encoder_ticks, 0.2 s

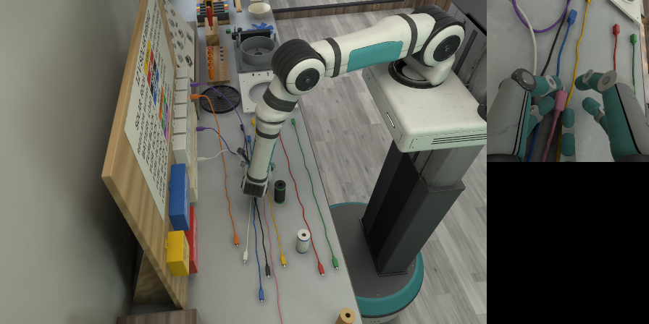R joints -14 82 87 121 -57 96, 485 -77 32, -13 -78 -62, -91 35 -25, 39, tips 0 -27 146, 26 -8 147, 17 23 147, -15 22 147, -24 -9 146. Torso joints 922. Base. Camera 562 767 1059, -1 -65 -76, -100 8 -5
1884,2986,3032,3423,1400,3143,39,0,-27,146,26,-8,147,17,23,147,-15,22,147,-24,-9,146,922,0,0,2048

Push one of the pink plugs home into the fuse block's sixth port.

1884,2991,3028,3424,1398,3142,30,0,-22,147,21,-7,147,14,19,147,-12,17,147,-20,-6,146,922,0,0,2048
